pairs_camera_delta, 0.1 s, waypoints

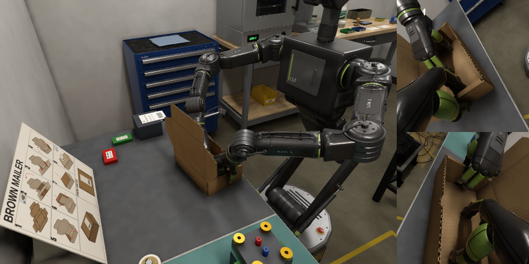R 21 115 1027, 2 83 55, 13 54 -83, 75, tips 13 4 124, 23 93 126, 5 95 125, -10 40 65, -22 40 58. L 101 166 919, 6 89 44, 55 34 -76, 5, tips 16 -35 124, 23 -55 124, 6 -56 122, -10 -43 53, -22 -42 51. Base. Camera 687, -3 -83 -56

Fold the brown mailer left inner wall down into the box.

R: position x=+2 y=+10 z=+10 rotation rx=+0.4 ry=+0.5 rz=-1.1 grip=+2 thumb thumb_x=+3 thumb_y=-3 thumb_z=+0 middle middle_x=+1 middle_y=-2 middle_z=+1 ring ring_x=+0 ring_y=+0 ring_z=+0 little little_x=+0 little_y=+0 little_z=+0 | L: position x=+4 y=+11 z=+5 rotation rx=+0.5 ry=+0.9 rz=-1.7 grip=-5 thumb thumb_x=+0 thumb_y=-10 thumb_z=-3 index index_x=-1 index_y=+2 index_z=-1 middle middle_x=+0 middle_y=+1 middle_z=+0 ring ring_x=+1 ring_y=+0 ring_z=+3 little little_x=+1 little_y=+1 little_z=+2 | base forward=+0 left=+0 turn_left=+0.0
